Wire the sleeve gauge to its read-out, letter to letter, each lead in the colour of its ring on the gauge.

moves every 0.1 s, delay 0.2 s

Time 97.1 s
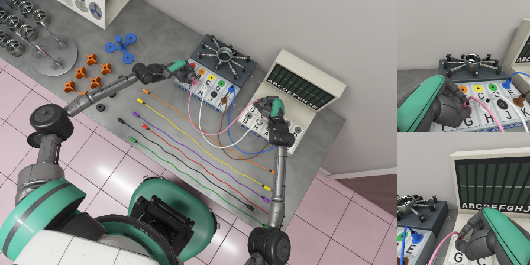C577 R561743338452576544566498575000t518536624i517554625m506544568r490541560l479540555e553701215 L495746363559576473458501409000t516463624i516440626m507455563r490456556l478459551e392692303

Rm500500501
Lt506474488
hold
R497523496 Lt506476489i505529487
R497511496 Lt506479491i504526489
R497499497e505496497 L500499500t506481493i504523491
R498496498t498505499 L500498500t505482493i503521491
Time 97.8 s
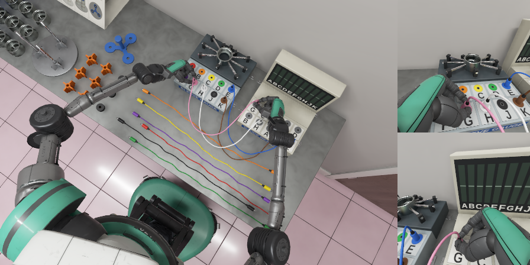C577 R561744338452576544566498575000t518535623i517554625m506544569r490541561l478540556e553701215 L495746363559576474458501409000t516463624i516440626m507455563r490456556l478459551e392692303

R498496498i501492498 L500496499t504483494i502520492
Lt503488496i501514495
Rt501502500i501494498 Lt503491497i502511497
Rt501500500i500498499 Lt502496499i501504499
Rt500499500i500500499 Lt501500500i501500500
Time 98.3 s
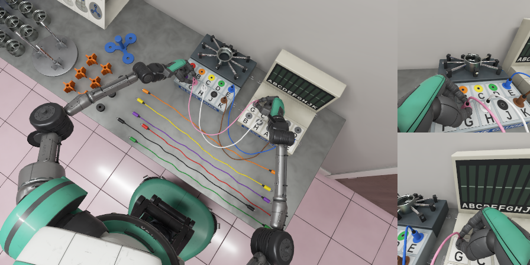C577 R561742338452577541566500575000t515538623i516556626m506544569r490541561l478540556e554700214 L495746363558576473457500410001t516464624i516441626m507455563r490456556l478459551e391691303

Rt500498500i500501500 Lt501501500i500499500
Rt500497500i500502500 Lt501502500
Rt500496500i500502500 Lt500502499i499499499
Rt500496500i499503499 Lt499504500i499497499m500500502r500501501l500501501
Rt500499500 Lt499504500i499497499r500500503
